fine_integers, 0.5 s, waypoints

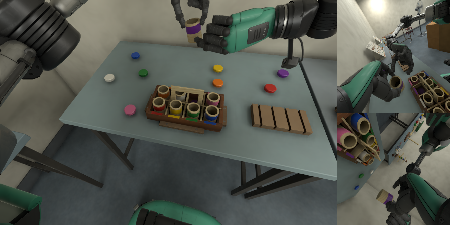R 553 27 228, 60 78 -20, -80 58 -14, 29, tips 15 16 124, 15 78 126, 7 44 74, -10 40 66, -21 39 59. L 587 71 242, -26 -21 -94, 4 97 -23, 21, tips 15 -22 124, 15 -70 125, 7 -45 62, -10 -43 56, -22 -42 51. Base. Camera 159 20 428, 55 18 -81, 24 -97 -5
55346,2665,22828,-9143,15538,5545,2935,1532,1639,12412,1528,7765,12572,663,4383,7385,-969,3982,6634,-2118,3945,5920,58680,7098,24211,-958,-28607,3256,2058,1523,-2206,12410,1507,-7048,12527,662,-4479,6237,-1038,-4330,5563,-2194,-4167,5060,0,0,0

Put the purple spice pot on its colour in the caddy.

54643,-1606,22435,-7159,17508,5119,2963,1532,1539,12412,1531,7776,12572,664,4384,7396,-973,3981,6642,-2075,3944,5917,58067,6831,23355,-1359,-28583,2960,556,1610,-3493,12136,1721,-5677,12165,663,-4482,6228,-1061,-4362,5540,-2154,-4164,5058,-5,-6,-1
